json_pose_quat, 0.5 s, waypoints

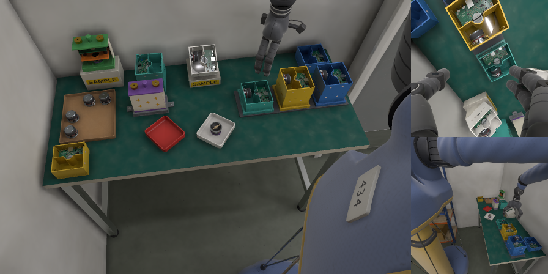R 307 -706 181, 1 0 -100, 17 99 1, 112, tips 0 -69 176, 15 66 178, -15 66 178. Base. Camera 286 126 980, 15 -50 -85, -96 -27 -1
{"arm": {"position": [0.307, -0.706, 0.181], "rotation": [0.006, 0.085, 0.996, 0.002], "gripper": 0.112, "thumb": [0.000, -0.069, 0.176], "index": [0.015, 0.066, 0.178], "middle": [-0.015, 0.066, 0.178]}, "base": [0.000, 0.000, 0.000]}

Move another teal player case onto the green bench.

{"arm": {"position": [0.509, -0.671, 0.186], "rotation": [0.003, 0.324, 0.946, 0.002], "gripper": 0.113, "middle": [-0.015, 0.067, 0.178]}}
